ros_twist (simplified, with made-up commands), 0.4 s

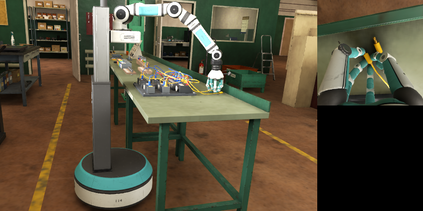R 674 -259 876, 7 4 -100, -89 -45 -8, 39, tips 0 -34 146, 13 -4 147, 14 19 146, -14 20 146, -13 -4 147. Base. Camera -199 -1938 1259, 26 93 -26, 97 -26 4

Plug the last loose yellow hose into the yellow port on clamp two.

twist: {linear: {x: 0.000, y: 0.000, z: 0.000}, angular: {x: 0.00, y: 0.00, z: 0.00}}
gripper: {position: 0.044}
thumb: {thumb_x: 0.000, thumb_y: -0.004, thumb_z: 0.001}
index: {index_x: -0.005, index_y: 0.001, index_z: -0.003}
middle: {middle_x: 0.006, middle_y: 0.004, middle_z: 0.002}
ring: {ring_x: 0.003, ring_y: -0.004, ring_z: 0.001}
little: {little_x: 0.003, little_y: -0.001, little_z: 0.000}
cmd_vel: {linear: {x: 0.000, y: 0.000}, angular: {z: 0.000}}
